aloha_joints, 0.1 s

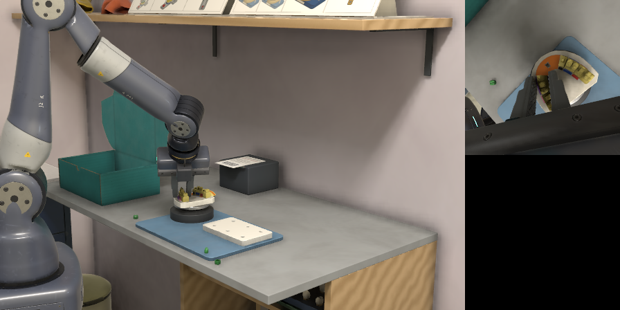R joints 4 18 109 39 57 72, 415 94 71, 9 53 -84, 99 -16 0, 20. Torso joints 478. Camera 72 -1333 480, 30 93 -22, 95 -31 0
[0.074, 0.312, 1.895, 0.687, 1.000, 1.261, 0.18, 0.478]

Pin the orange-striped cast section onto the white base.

[0.074, 0.305, 1.889, 0.682, 1.009, 1.270, 0.17, 0.478]
